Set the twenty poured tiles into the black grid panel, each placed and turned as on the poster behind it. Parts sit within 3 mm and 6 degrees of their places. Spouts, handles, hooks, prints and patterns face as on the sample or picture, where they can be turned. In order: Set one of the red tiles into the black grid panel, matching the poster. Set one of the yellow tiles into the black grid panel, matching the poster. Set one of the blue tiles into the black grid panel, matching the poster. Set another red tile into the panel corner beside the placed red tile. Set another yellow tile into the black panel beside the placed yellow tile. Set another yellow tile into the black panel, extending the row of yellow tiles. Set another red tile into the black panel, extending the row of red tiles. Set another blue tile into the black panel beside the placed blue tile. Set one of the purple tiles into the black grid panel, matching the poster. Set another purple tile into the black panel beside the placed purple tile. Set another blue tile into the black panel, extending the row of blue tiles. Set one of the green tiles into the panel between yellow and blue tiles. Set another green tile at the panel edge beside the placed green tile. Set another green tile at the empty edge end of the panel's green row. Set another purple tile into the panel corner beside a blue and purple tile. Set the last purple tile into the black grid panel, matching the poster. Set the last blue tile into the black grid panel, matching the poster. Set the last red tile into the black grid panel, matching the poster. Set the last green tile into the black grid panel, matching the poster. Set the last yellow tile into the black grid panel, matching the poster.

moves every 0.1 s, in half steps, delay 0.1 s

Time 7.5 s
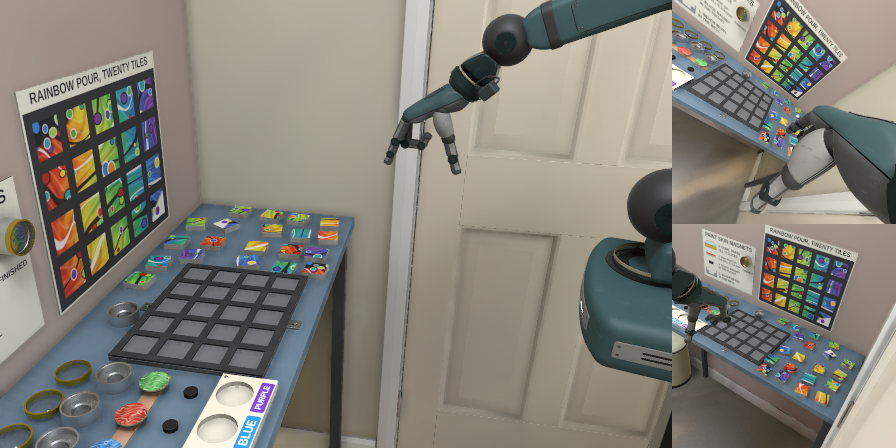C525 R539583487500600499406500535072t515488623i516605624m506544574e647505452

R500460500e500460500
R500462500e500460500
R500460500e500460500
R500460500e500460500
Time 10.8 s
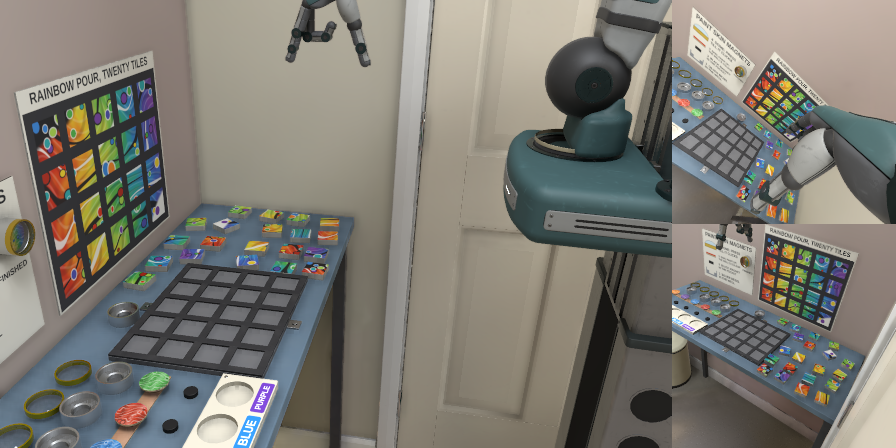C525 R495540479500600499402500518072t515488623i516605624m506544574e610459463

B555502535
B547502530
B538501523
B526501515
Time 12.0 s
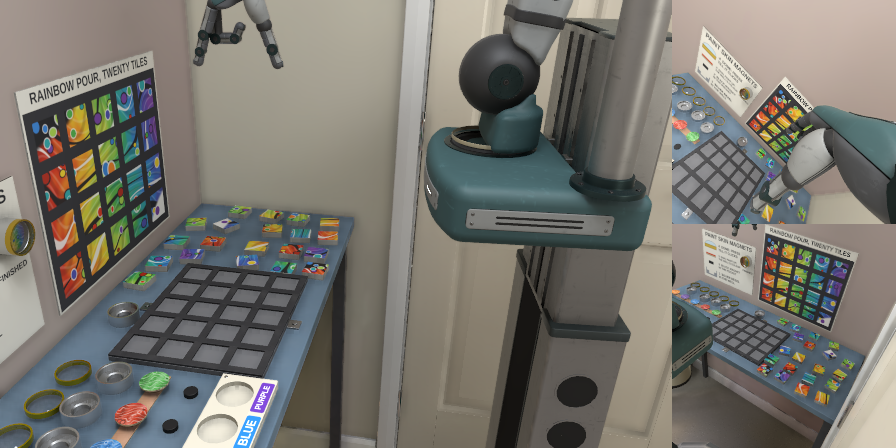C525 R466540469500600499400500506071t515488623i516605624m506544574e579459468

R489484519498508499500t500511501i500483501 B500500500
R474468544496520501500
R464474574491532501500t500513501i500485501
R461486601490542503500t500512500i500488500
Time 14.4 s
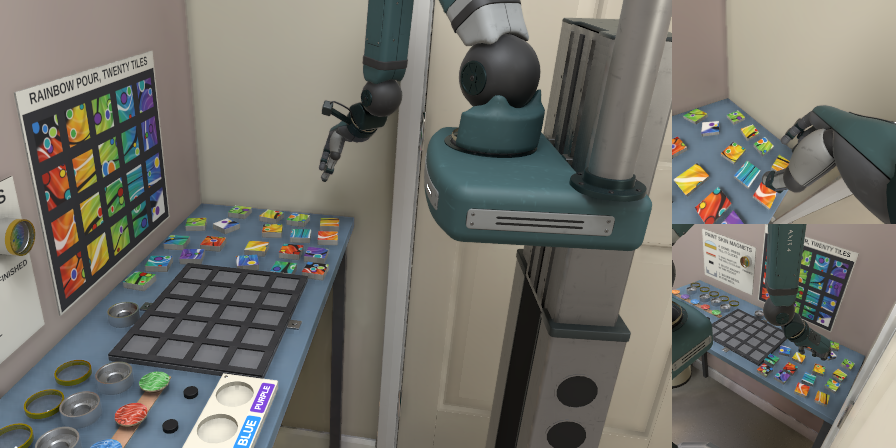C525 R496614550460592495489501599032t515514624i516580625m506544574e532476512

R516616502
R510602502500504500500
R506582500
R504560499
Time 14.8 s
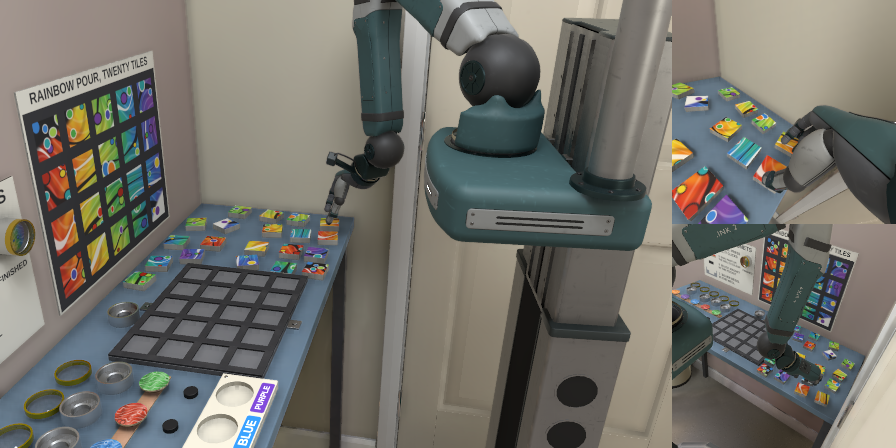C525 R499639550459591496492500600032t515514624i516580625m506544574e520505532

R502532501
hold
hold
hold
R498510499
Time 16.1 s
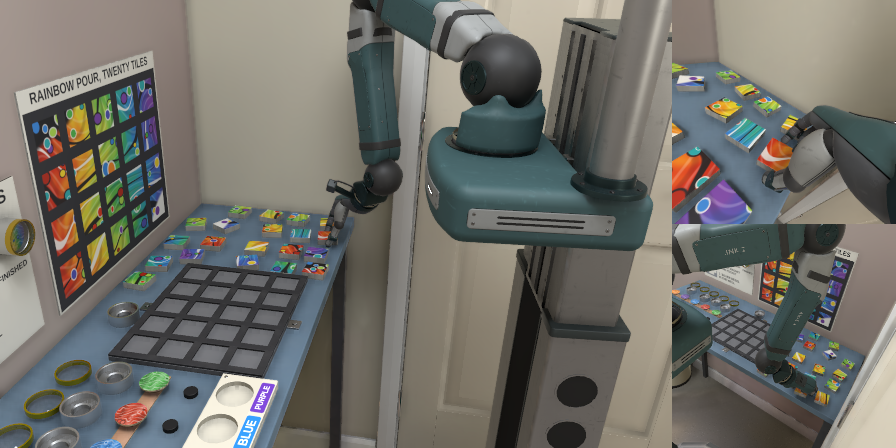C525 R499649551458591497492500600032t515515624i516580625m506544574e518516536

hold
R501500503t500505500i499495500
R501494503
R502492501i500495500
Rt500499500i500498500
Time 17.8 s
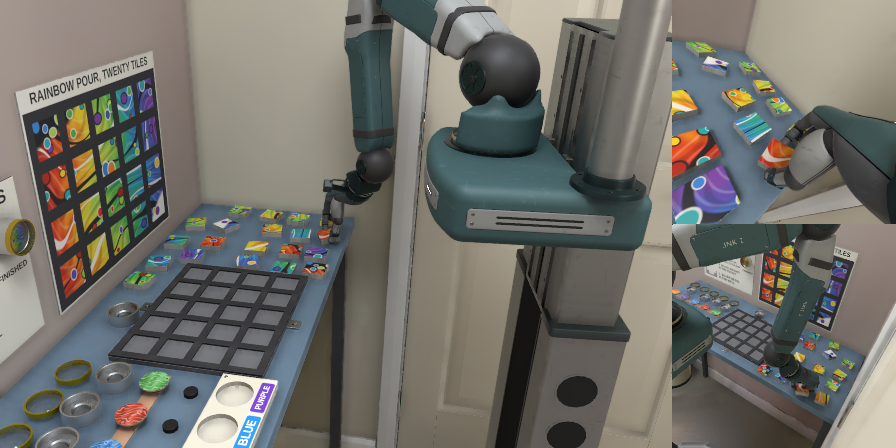C525 R498648551479597494469500595025t515519624i515574625m506544566e518510534

R493456478500494500500
R482454455500488500500
R469460423500480500500m500501499
R459468396499472502500
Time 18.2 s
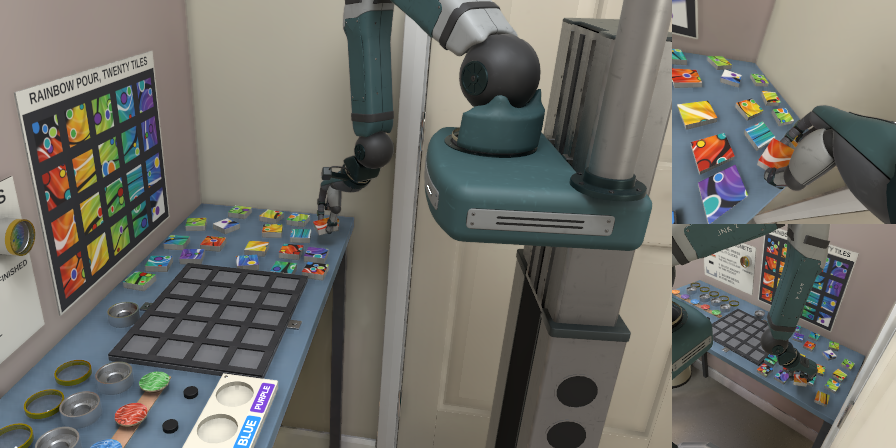C525 R495637541480598492460499592025t515519624i515574625m506544563e516499525

R454476381499466502500
R451482376499464502500
R450488373499462502500
R448492373499460502500
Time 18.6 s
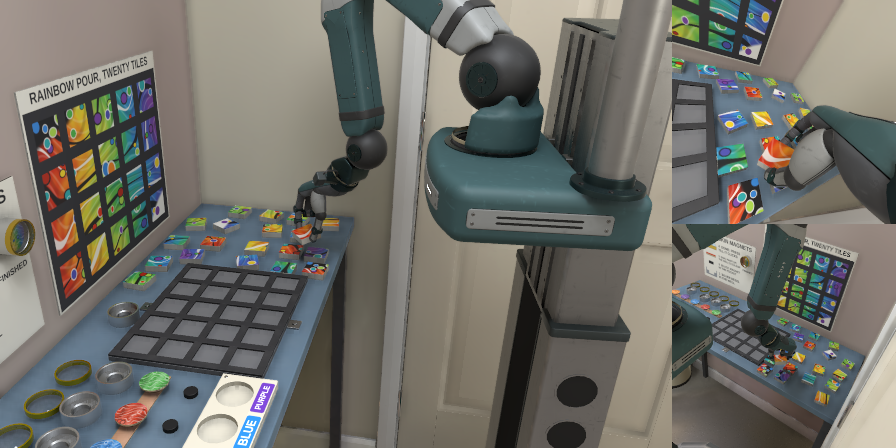C525 R487633519482598488440499580025t515519624i515574625m506545563e508496514

R446496372499458504500
R447498370499458504500
R449500371499458504500
R449502371499458504500
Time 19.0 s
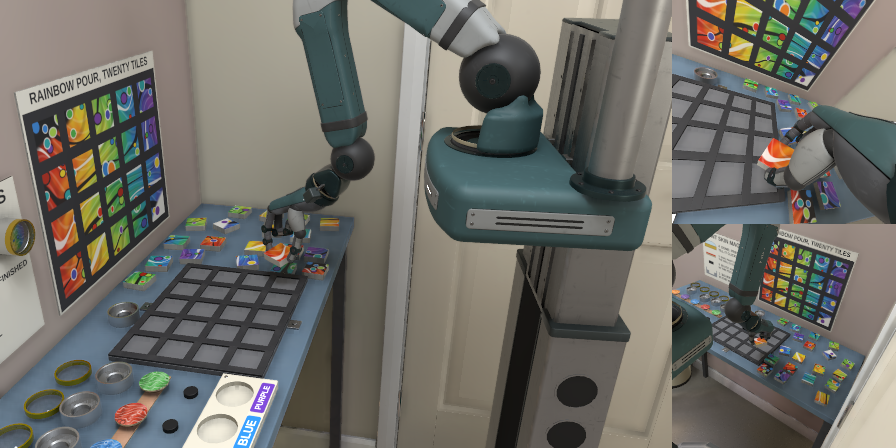C525 R476632493485597483419497558025t515519624i515574625m506545563e497496495

R450504369499458502500
R450508369499460502500
R450512369497462503500
R451514372497466503500
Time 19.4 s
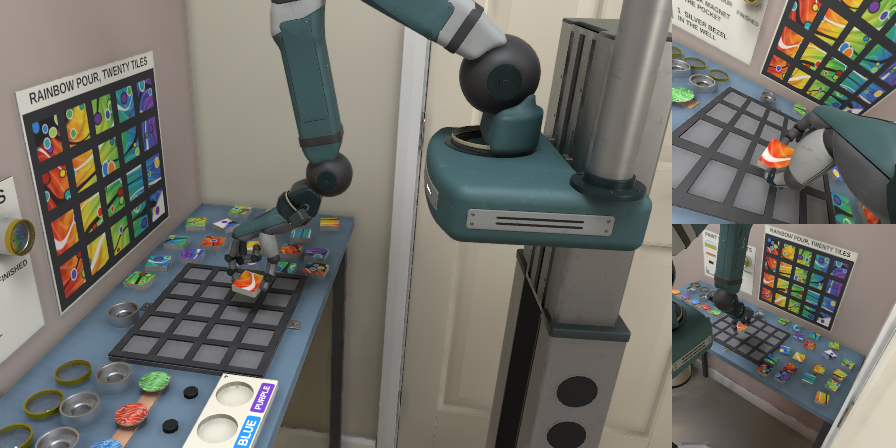C525 R465634466489597480405496532025t515519624i515574625m506545563e491496474

R457520384497470501500
R464526400499476502500t502511498
R473528427499482502500
R484528451497490501500
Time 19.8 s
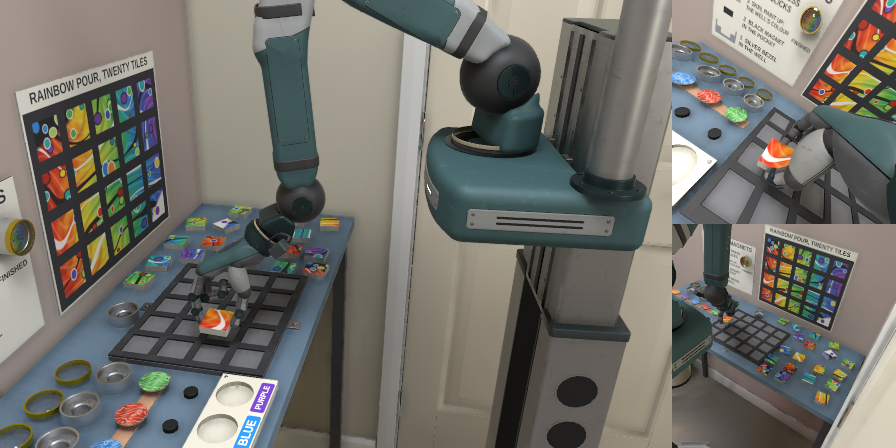C525 R457638444492597477401495511025t515519624i515574625m506545563e489501457

R492518476
hold
R501502498
hold
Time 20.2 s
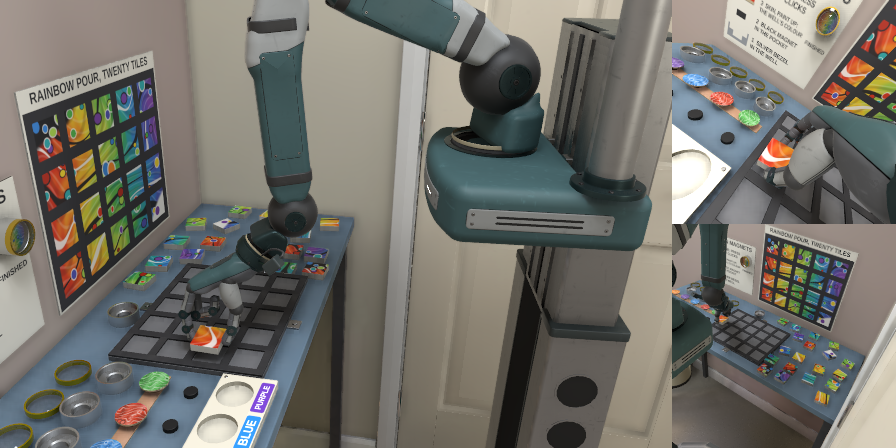C525 R455642439493597476401495509025t516519624i515574625m506545563e488505453

R500502500
R499510502
R499520504497504501500
R499520504
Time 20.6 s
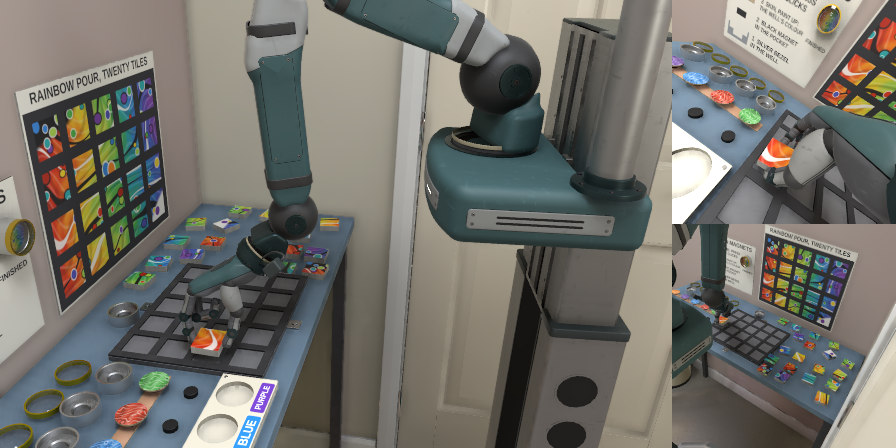C525 R455643439492597476401494509025t516519624i515574625m506545563e487506453

R501516503
R500508500
R503504497
R501502496501498498500t500510499
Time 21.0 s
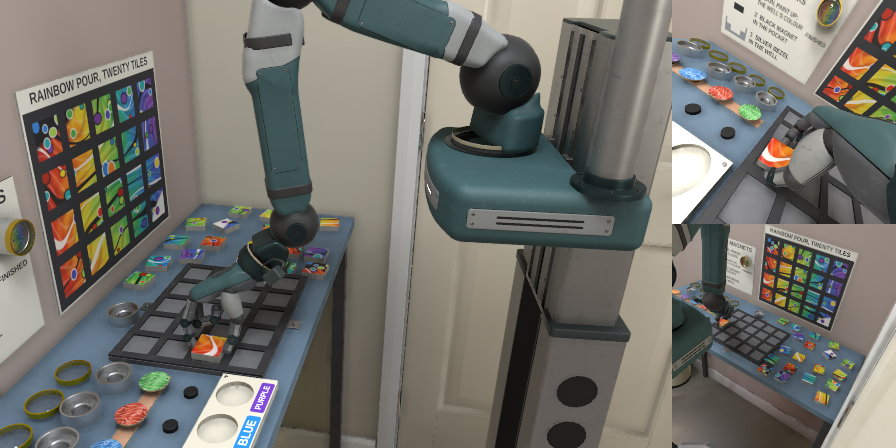C525 R455646440492596475401494510025t516520624i515574625m506545563e486510453

R501504496501498496500
R501504498502500494500
R500504500502500490500
hold
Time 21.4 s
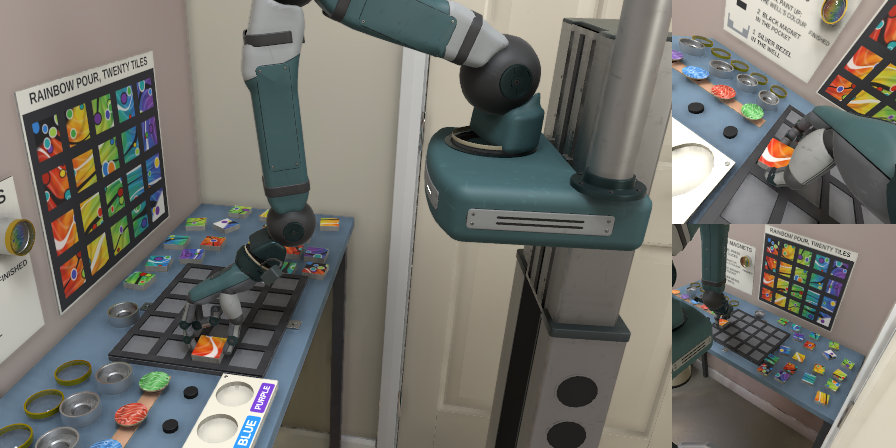C525 R455646439496597476401498510025t515520624i515575625m506545563e486509452

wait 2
R500500500t500505499i500494499
Rt499500500i500500501
R499498502t500498500i500502500
Rt500496500i500504500
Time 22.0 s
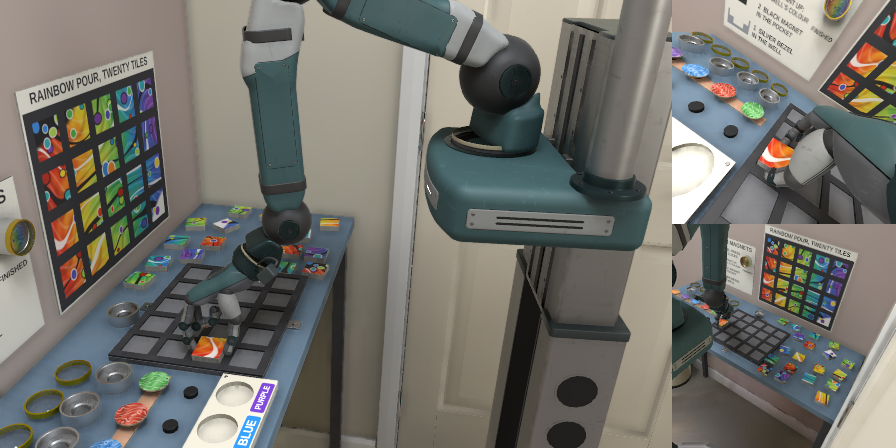C525 R455646439498597476400500510026t515519624i515575626m506545563e486508452

R500500500
Ri500503500
R500498500t500498500i500501500m500499505
R500484500m500500506
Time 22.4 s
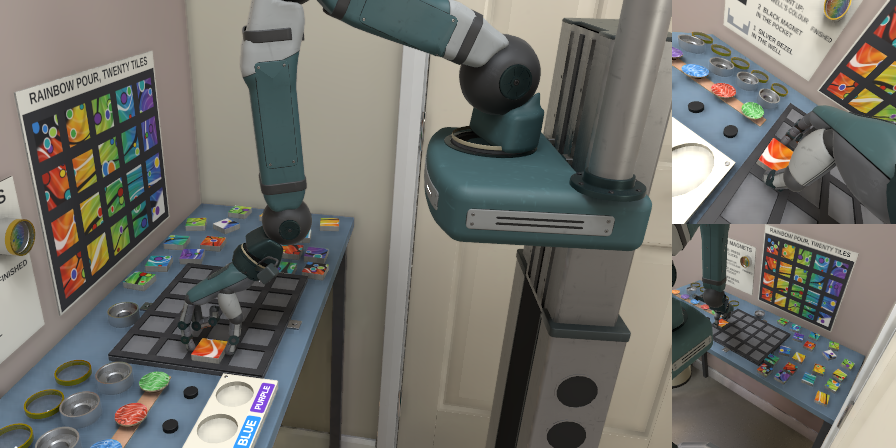C525 R455646439498597476400500510031t515516624i515579626m506545563e486508453

R501472504500502500500m500500506
R504464525500508500500m500500506
R504460553498516499500m500499505
R507466587496528501500m500499504
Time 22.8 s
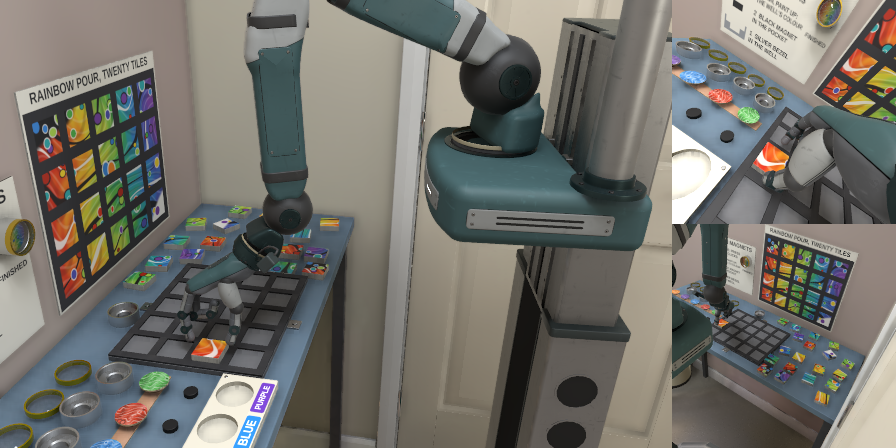C525 R455641441497597476401500512032t515514624i515579626m506544570e489503454

R510474614495536502500
R513482628495540502500m500500501
R514486633495544502500
R513492634495544502500
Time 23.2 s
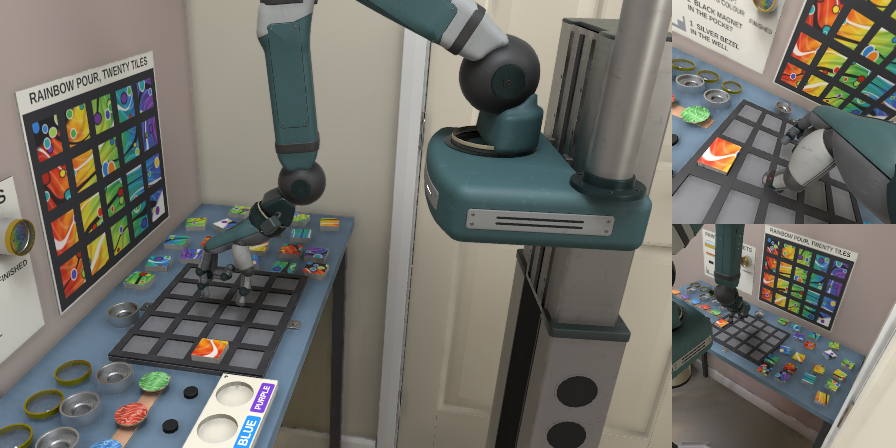C525 R457635463490596474407500536032t515514624i515579626m506543574e491497470

R514494637495544502500
R513496639495544502500
R513500639496544505500
R515502640496542505500
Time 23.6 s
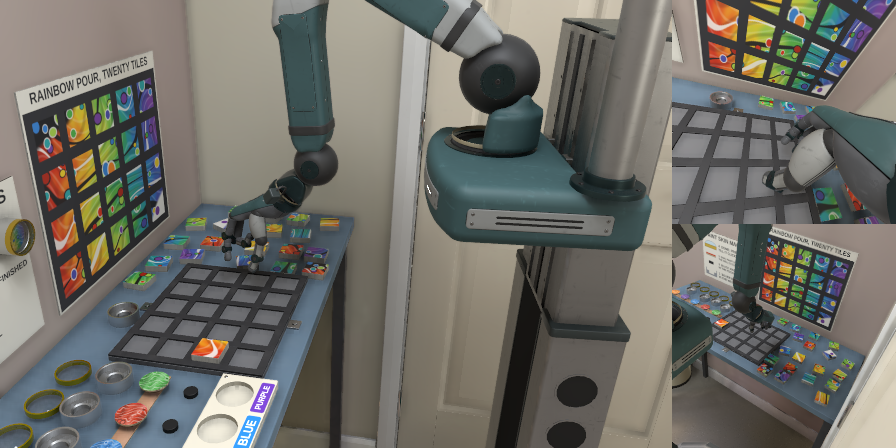C525 R460633491479594474424501565032t515514624i515579626m506543574e494496489

R516504638498542506500
R516508638498540506500
R516510638498538506500
R516514638498536506500
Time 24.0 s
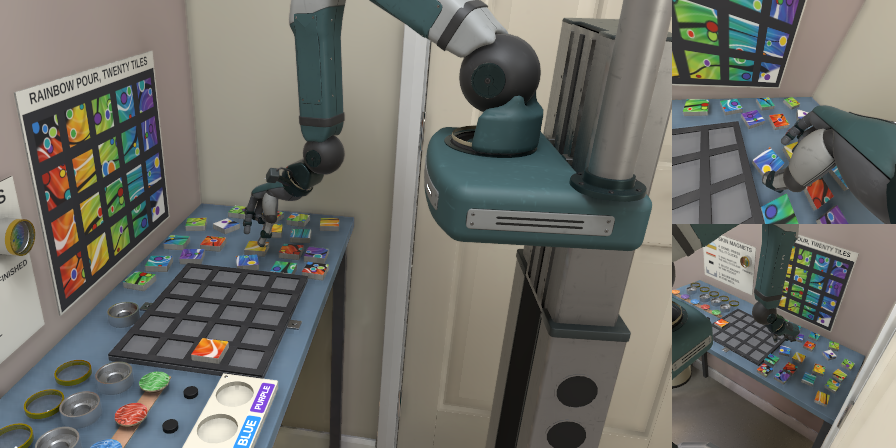C525 R462634519468593480447500585032t515514624i515579626m506543574e500498506

R517518636498534506500
R515524623500530506500
R513528605500524506500
R511532574501518504500
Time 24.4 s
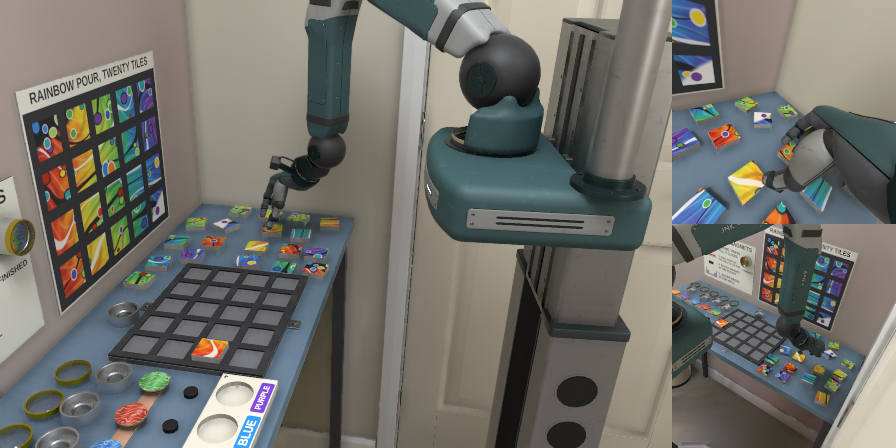C525 R465637547460590487469500595032t515514624i515579626m506543574e507504520

R508530548501510503500
R506518525
R503506510500502500500
hold
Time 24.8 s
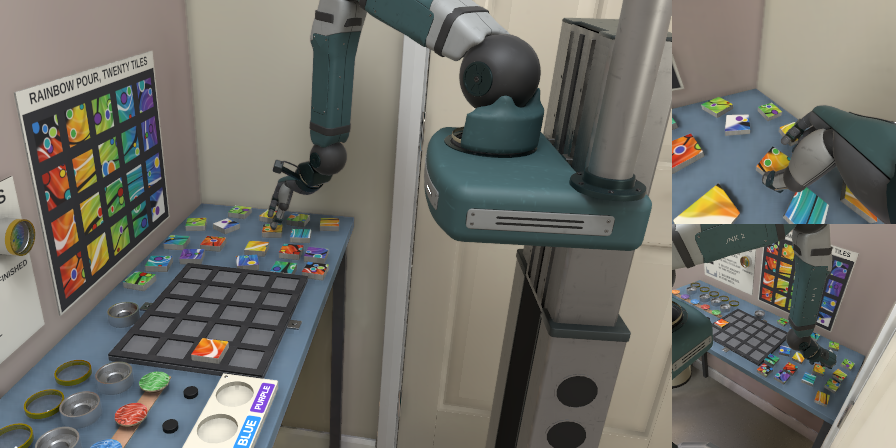C525 R466643558457590490478500597032t515514624i515579626m506543574e508511526

R502500501
hold
hold
R500512500
R500524500
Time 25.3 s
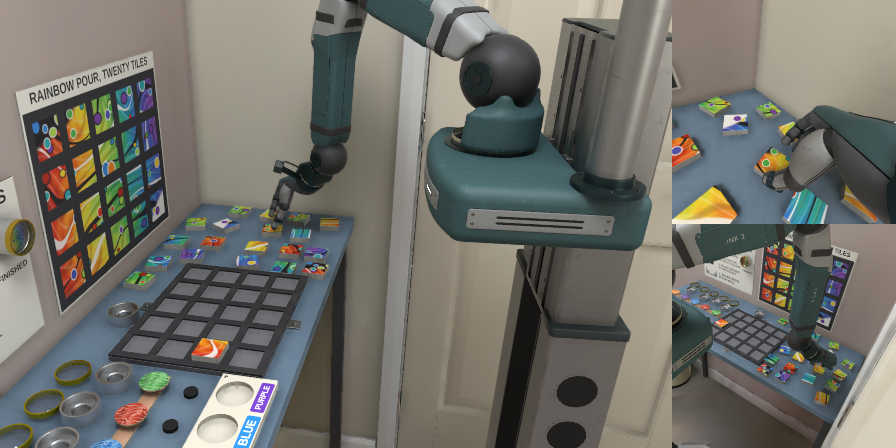C525 R466643559457590490478500598032t515514624i515579626m506543574e508511526

R500526500
R500522500
hold
R500504500
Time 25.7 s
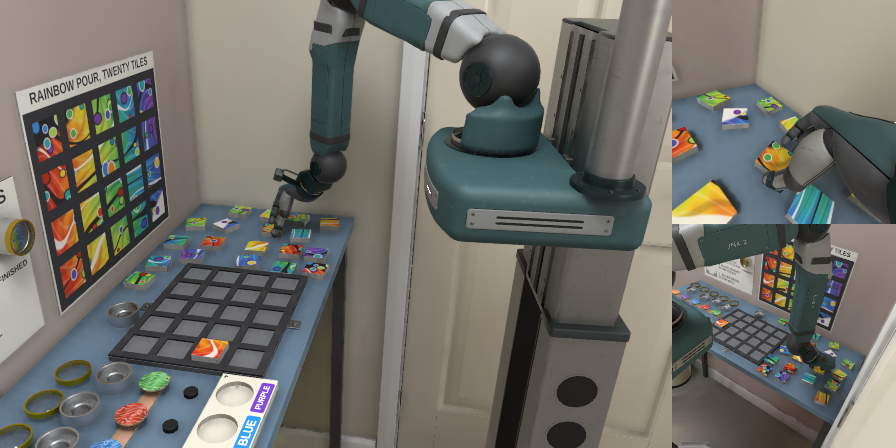C525 R466648559457590490478500598032t515514624i515579626m506543574e507515527

hold
hold
Rt500505500i500495500
hold
Ri500494500
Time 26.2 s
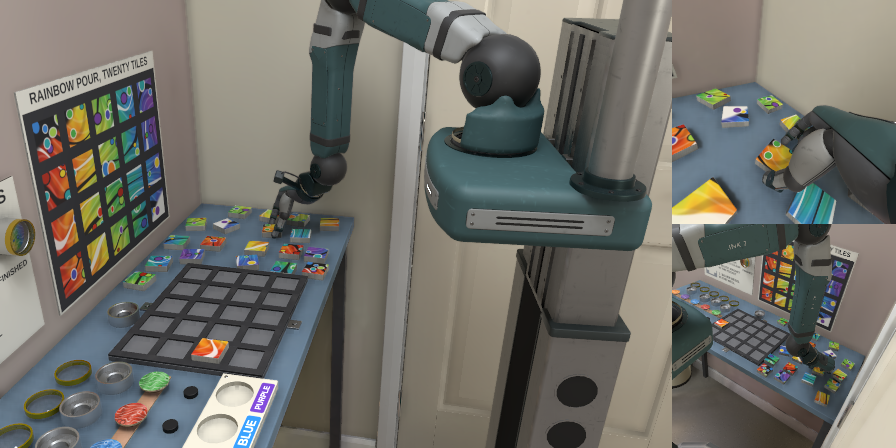C525 R466649558457590490478500598029t515516624i515577626m506543574e507516527

Rt501500500i500498500
Rt501503499i501495499
Rt501508499i501491498m500500497
R500498500501498498500t500511498i501489498
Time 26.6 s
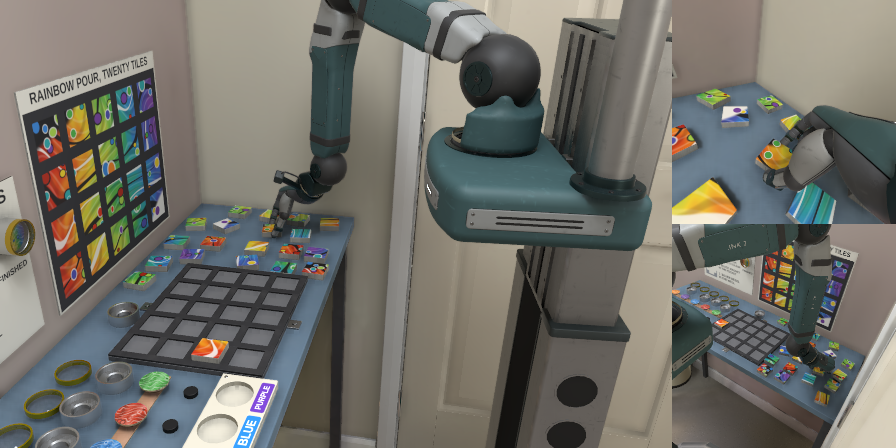C525 R466649559457590490478500598027t515517624i515575625m506543574e507516527

R497498501504488489500m500500497
R494498500508476477500t500512499m500500497
R492498499512462468500t501511499m500500497
R492498497516452461500m500500497
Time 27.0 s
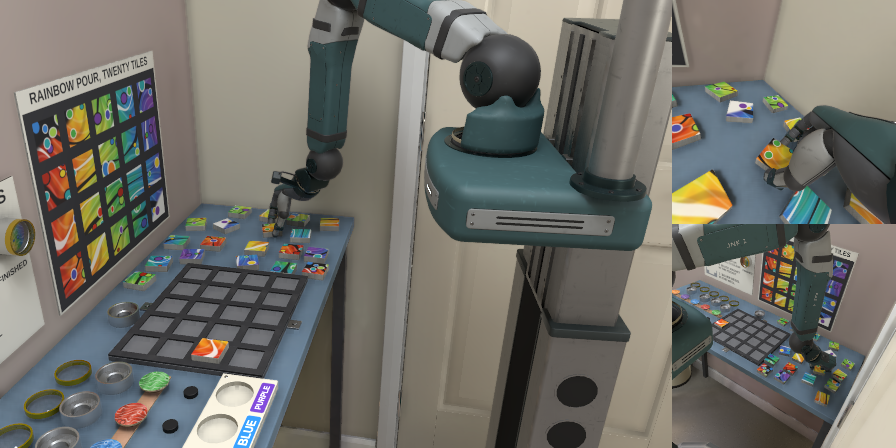C525 R466649558473596489461499592025t515518624i515574625m506543569e507513526

R492498497522446463500
R492498497522446468500i501489498m500500497
R493500495522452474500
R495496496518462481500
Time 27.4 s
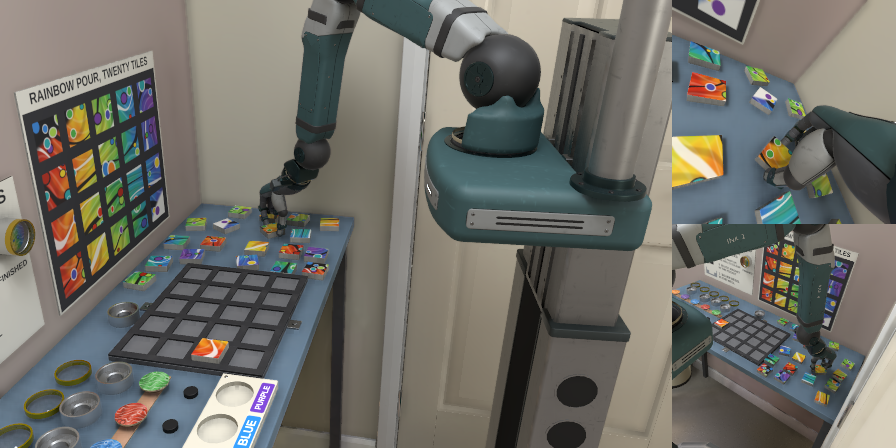C525 R466648558497600498432500573025t515519624i515574625m506544567e506511525

R499482497510480489500m500500497
R499466496503492497500
R493456478500496500500
R482452455499494502500m500501499
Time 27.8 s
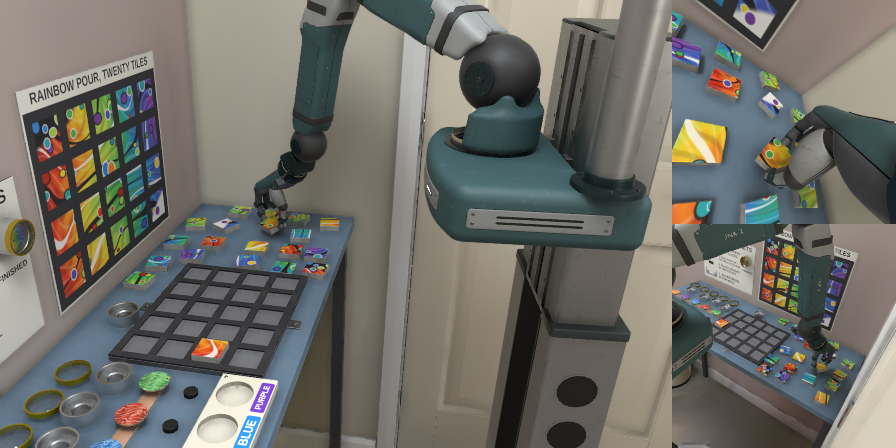C525 R465643558504600505422500563025t515518624i515574625m506544563e507508522

R469458421499488504500
R462466395499482504500
R456476380497478503500
R452482374497476503500
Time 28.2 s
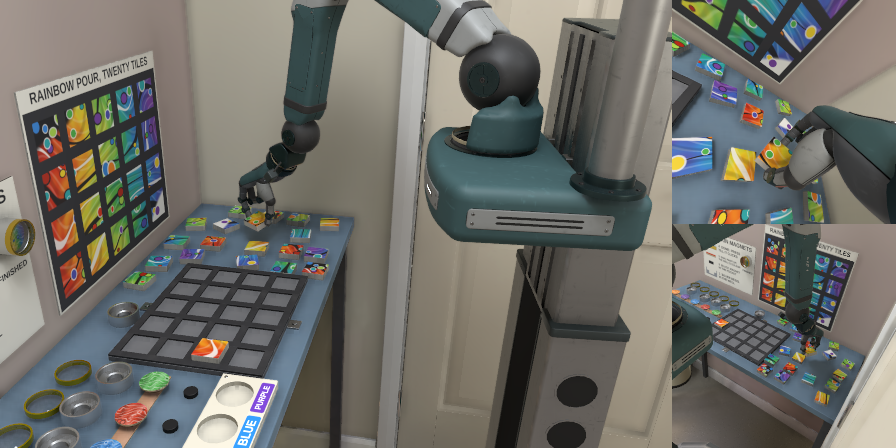C525 R459635539501600504416499554025t515518624i515574625m506544563e504499513

R451488372497476503500
R452492370494476504500
R452496370494476504500
R450500369494474504500
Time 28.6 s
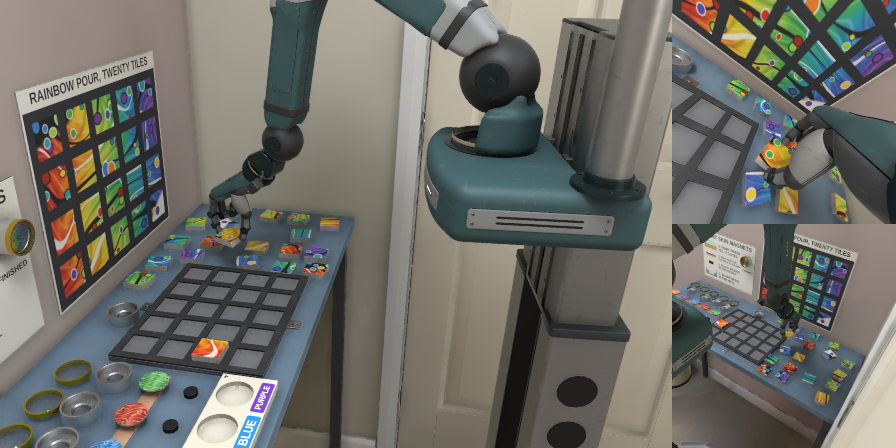C525 R448633513498600502408498538025t515518624i515574625m506544563e498495498

R450504367495474502500
R450508367495476502500
R452510370494476504500
R453514372494478504500
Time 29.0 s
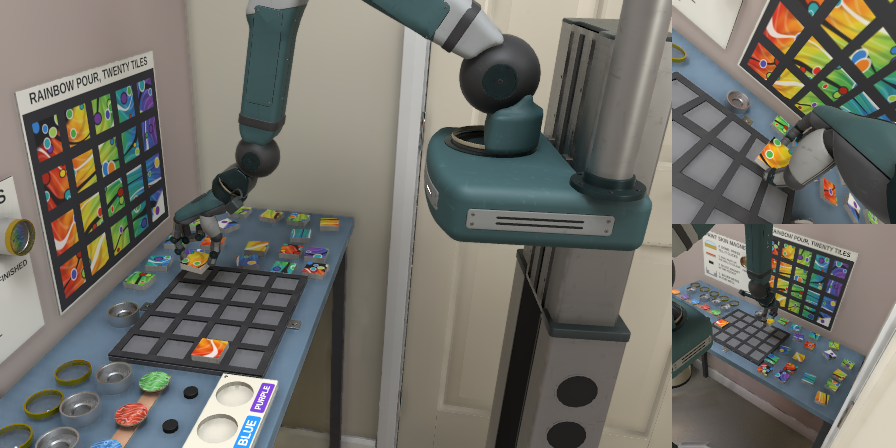C525 R438634486496600498402497520025t515518624i515574625m506544563e492497483

R458522382495480502500
R462526399495482502500
R473530427497488503500t500510498m500501500
R485530454497494501500
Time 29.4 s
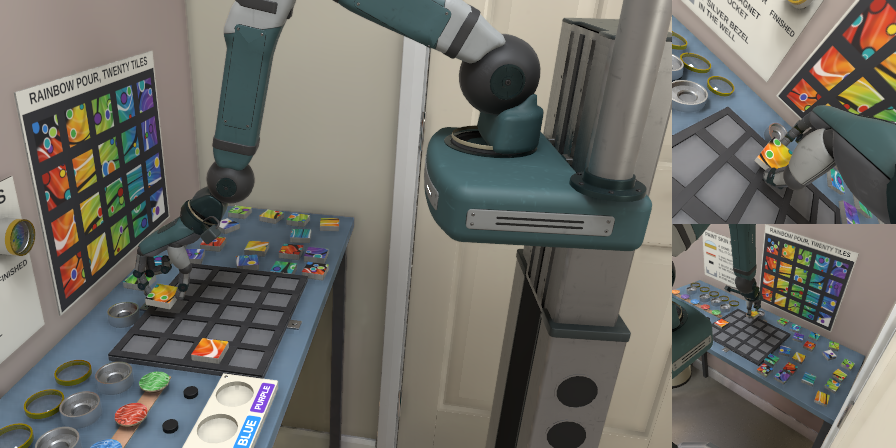C525 R429638463495600495400495506025t515518624i515574625m506544563e488502469

R494520476497498501500
hold
hold
hold
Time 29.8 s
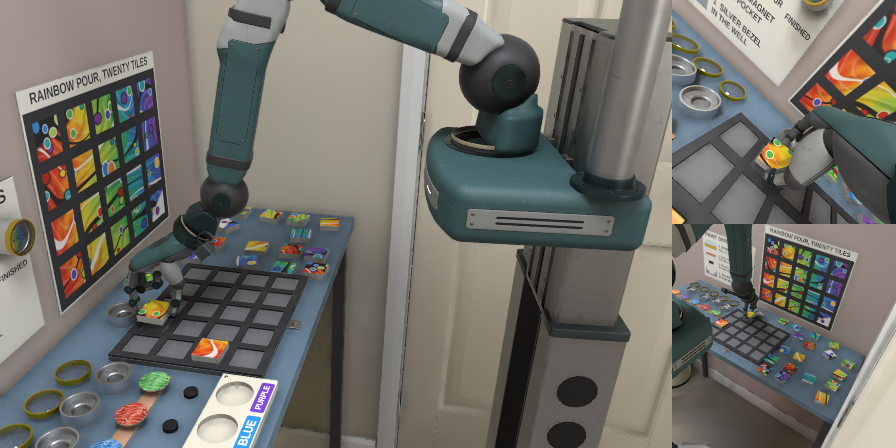C525 R428642459494600493400495505026t515518624i515574625m506545563e485507466

R499510502
R499518504502498501500
R499518504
R499512502
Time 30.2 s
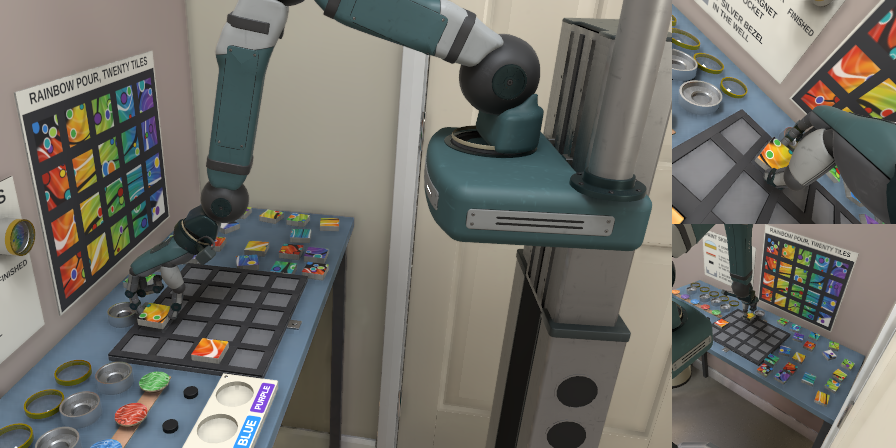C525 R428644459494600494400494504026t515518624i515574625m506545563e484509466

R501508498
R501504496
R501502496501500498500
R503502497
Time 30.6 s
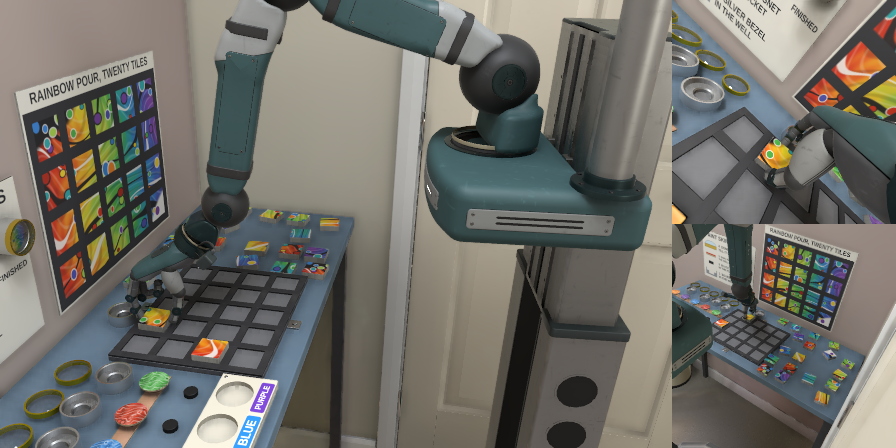C525 R428646459495600494400495504026t515518624i515574625m506545563e484510465

R501502498500500494500
R498502499502500490500
hold
R500500500501500498500
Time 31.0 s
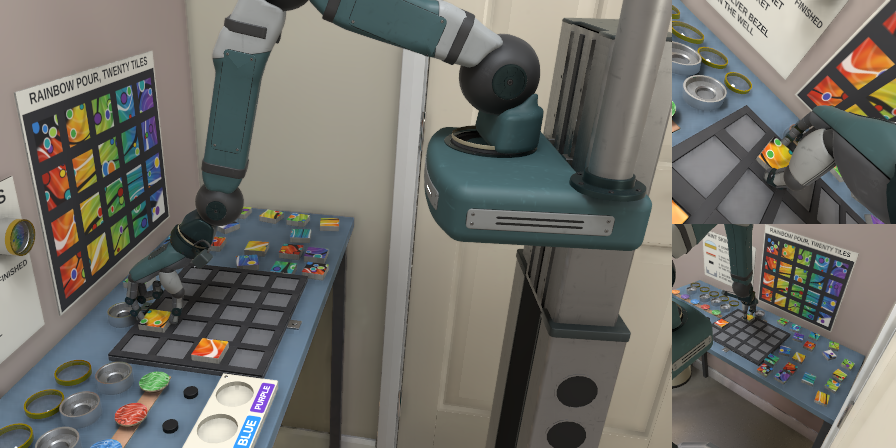C525 R428646458499600494400500503026t515519624i515574625m506545563e484510465

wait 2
Rt500505499i501495499
R500498500t500501500i500500501
Rt500498500i500502500
Rt500496500i500504500
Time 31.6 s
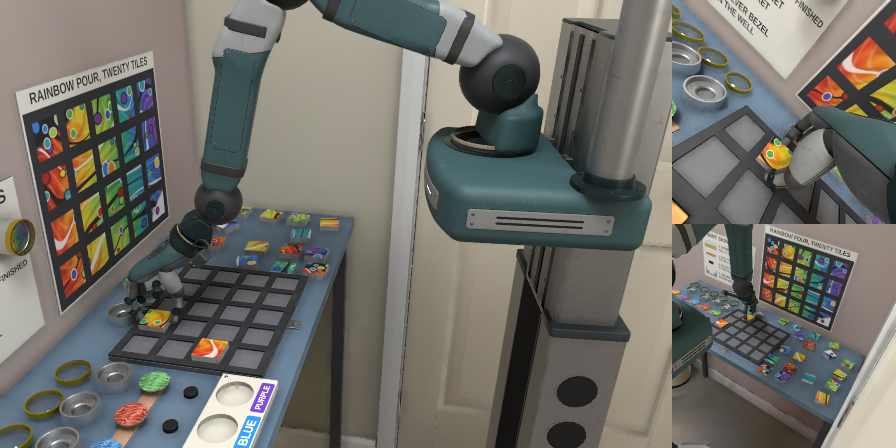C525 R428646459500600494400500503027t515518624i514575626m506545563e484510465

hold
hold
R500484500m500499505
R499470502500502500500m500498507
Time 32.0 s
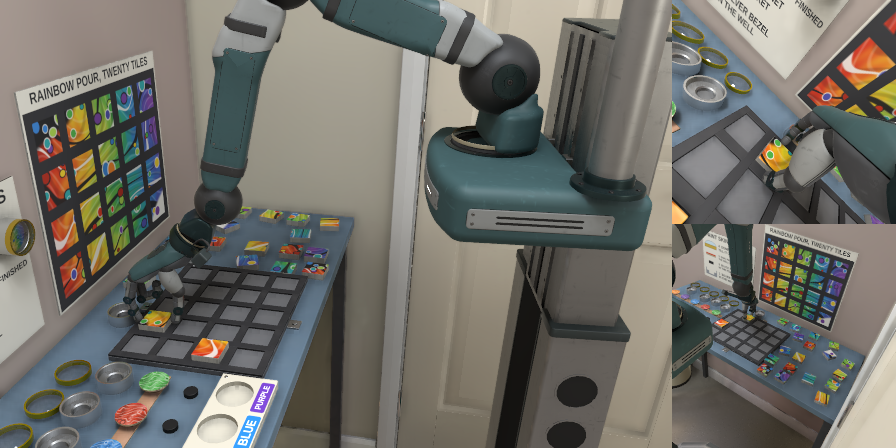C525 R428646458500600494400500503032t515515624i515579625m506545563e484510465

R496460516496510501500m500498507
R491456535491520501500m500500506
R483460564482536502500m500500505
R479470588477550504500
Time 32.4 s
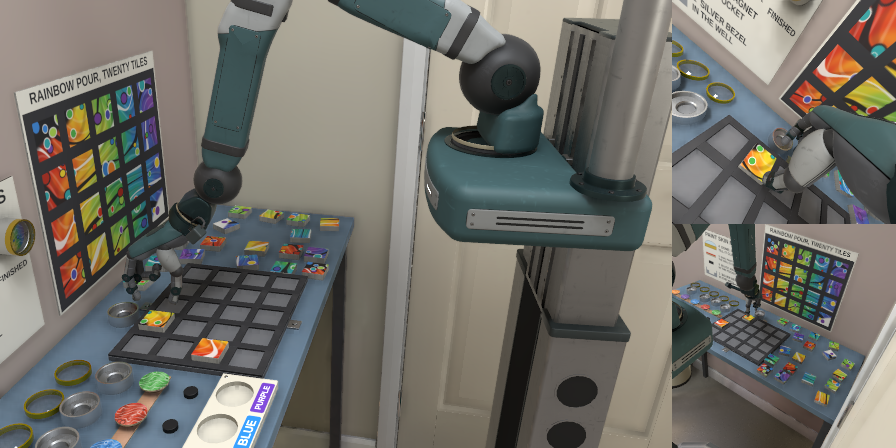C525 R426637464498599489401499514032t515514624i515579625m506543571e487503468

R476482600473556509500
R476490606472558513500
R478498607473556516500
R478504607474554520500
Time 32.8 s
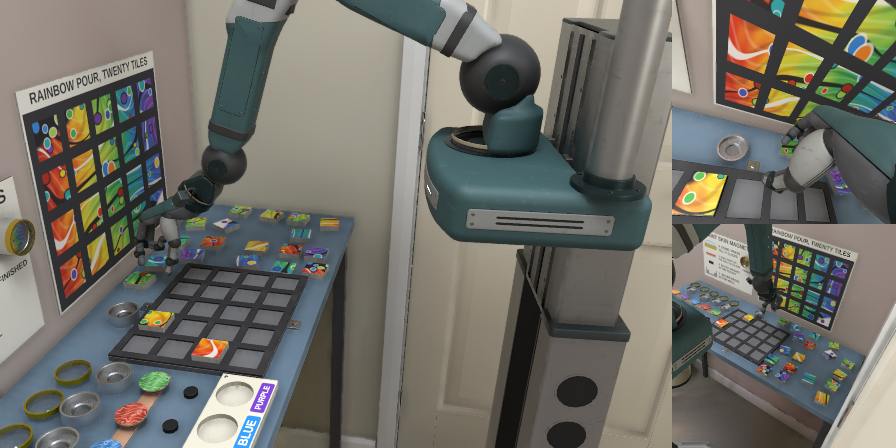C525 R421633484482595473416500554032t515514624i515579625m506543574e488502479

R478514607473554526500
R481522604475550529500
R484530592479542529500
R488536574482534527500
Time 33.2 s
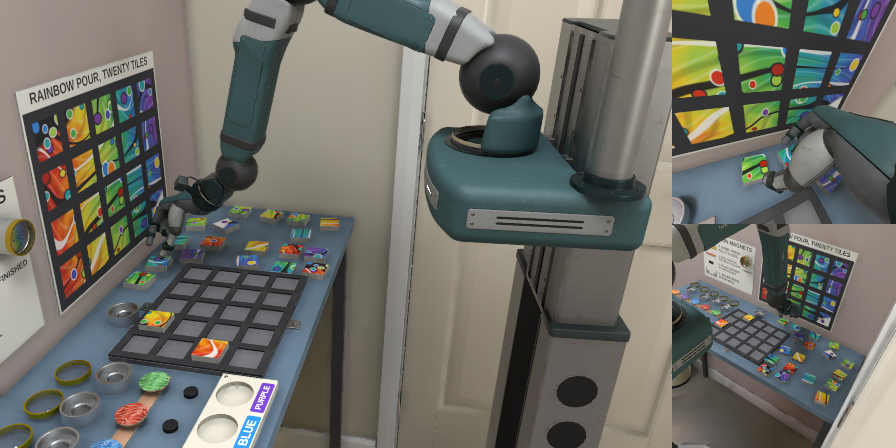C525 R415636506454582467442500581032t515514624i515579625m506543574e487510491

R492538550489522519500
R495536530495512513500
R499522515
R502508505
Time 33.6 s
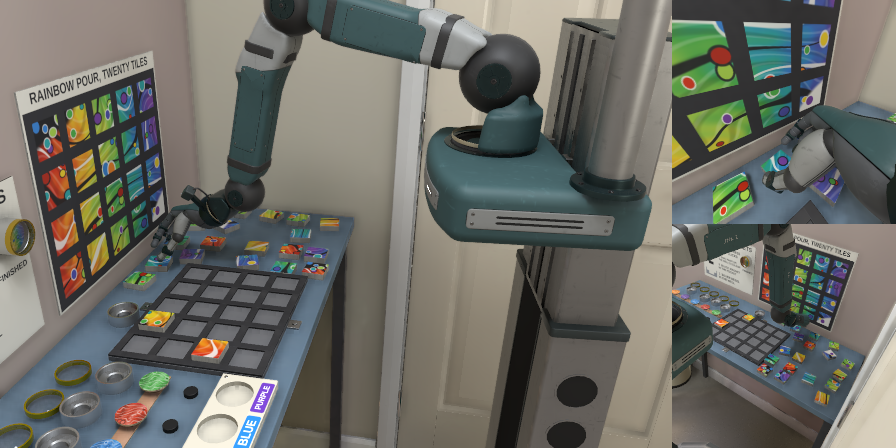C525 R413643515439573469455500589032t515514624i515579625m506543574e485523498

R501500503500500500500
hold
R500500500t501495500i501505500
R500504500
R500508500
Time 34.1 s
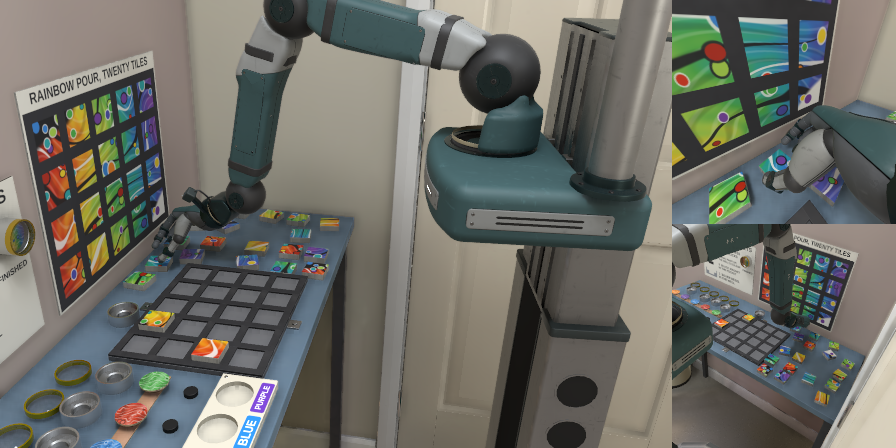C525 R413644515439573469455500589033t515514624i515580625m506543574e485524498

R500514500i500502500
R500518500
R502520501
R500518500
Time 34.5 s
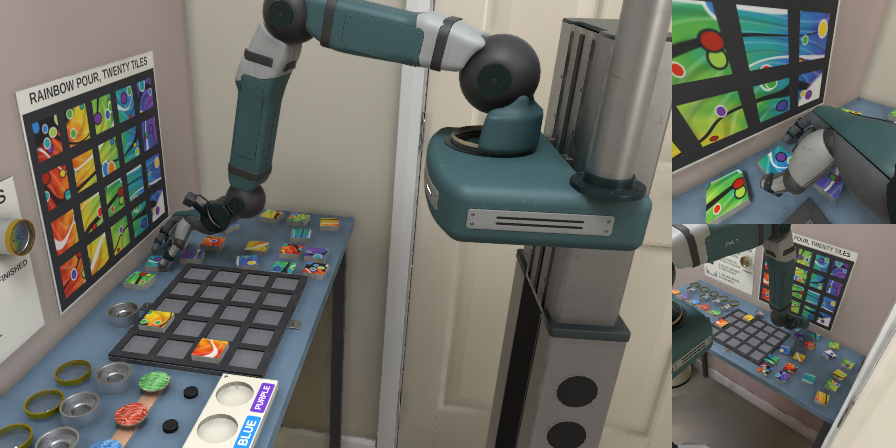C525 R413647515439573469455500589039t516509624i515584625m506543574e484527498

R500512500
hold
hold
hold
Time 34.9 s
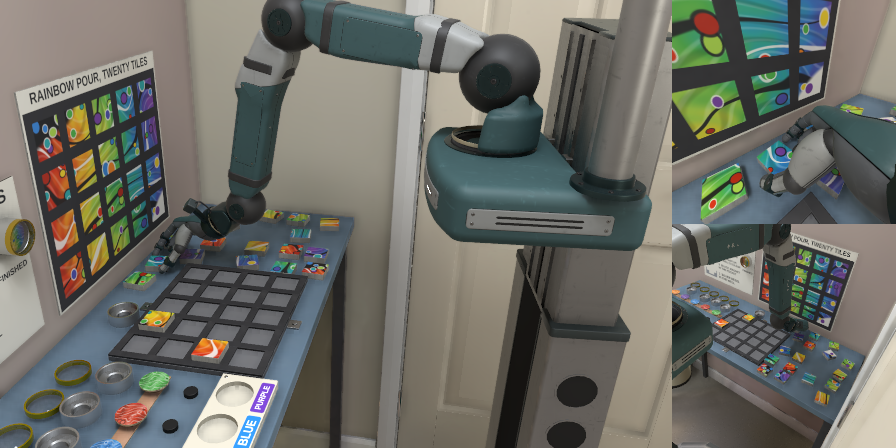C525 R413649515439573469455500589039t516509624i515584625m506543574e484529498

Rt500506500i500495500
hold
Ri500495500
Rt500504500i500495500
Ri500495500
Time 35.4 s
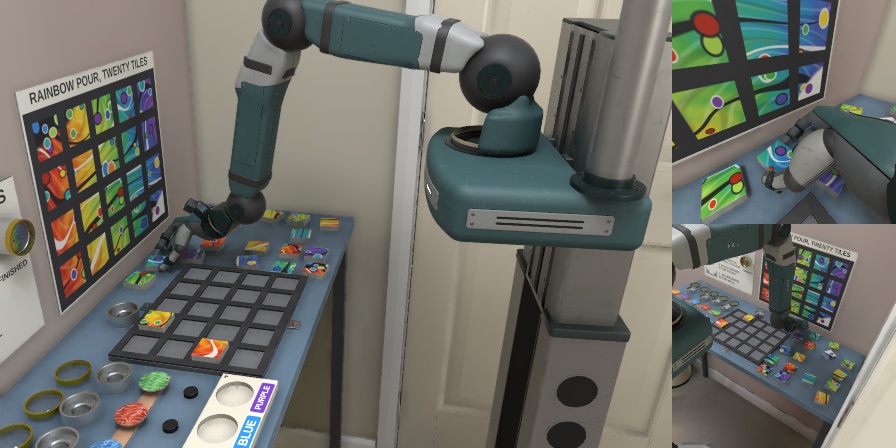C525 R413649515439573469455500589032t516514624i515579625m506543574e484529498

Rt500504500i500495500
Rt500502500i500498500
Rt500506500i500495500m500500498
Rt501510499i501491499m500500497
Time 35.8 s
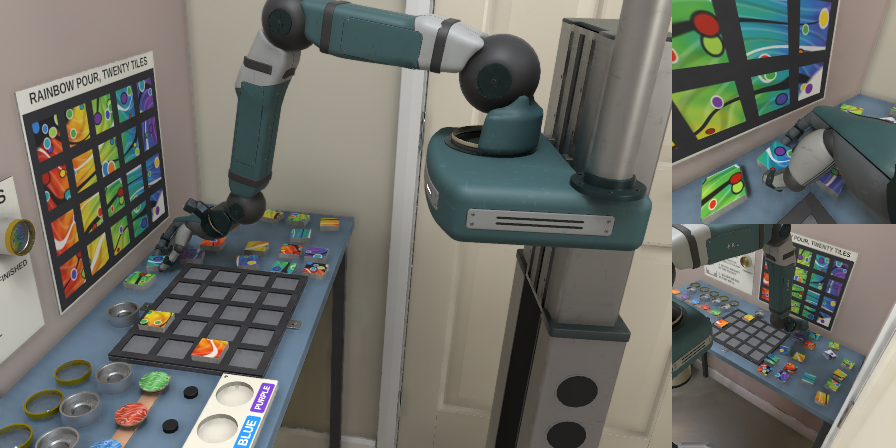C525 R413649515439573469455500589029t515516624i515577625m506543574e484529498

Rm500500497
R500498500504496495500t500512498i501488498m500500497
R501496498511488483500m500500497
R499496496517478472500m500500497
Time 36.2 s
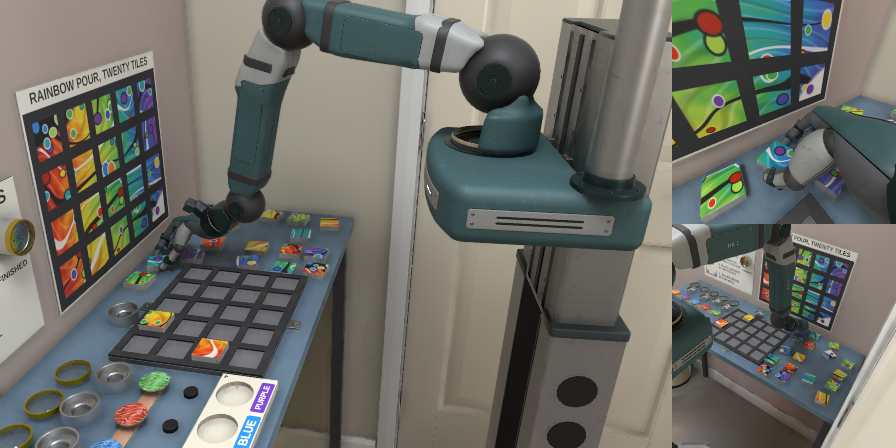C525 R413649515442575469453499588027t515518624i515576626m506543570e484528498

R498496495524468464500m500500497
R496496494529462462500
R496496494530456464500t501510499m500500497
R498496495532454469500
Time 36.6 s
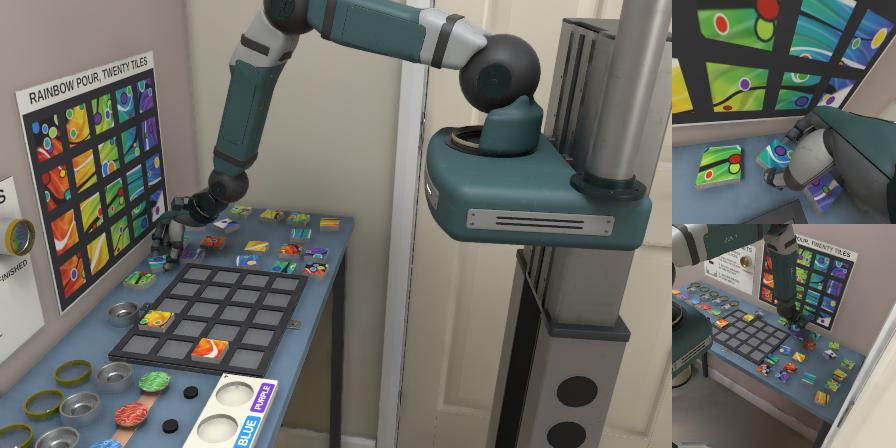C525 R414649514471592474432499573026t515518624i515575625m506544567e485522497

R496498494533450474500m500500497
R496498492533450478500
R496498492534448483500
R498500493535448487500m500501499
